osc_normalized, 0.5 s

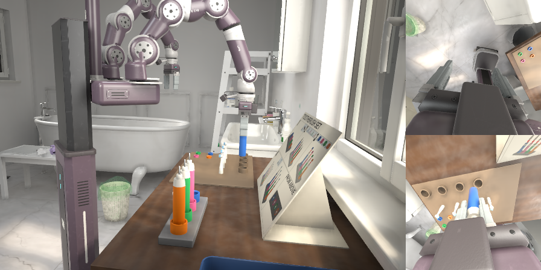R 417 -337 165, 0 1 -100, -68 -73 0, 27. L 424 282 318, 0 0 -100, 0 -100 0, 94. Base. Camera -372 -1203 370, 56 81 -19, 83 -56 3

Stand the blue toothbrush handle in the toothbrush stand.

[-0.605, -0.371, 0.051, 0.000, 0.000, 0.000, 0.55, -0.002, -0.002, 0.001, 0.000, 0.000, 0.000, -1.00, 0.000, 0.000, 0.000]
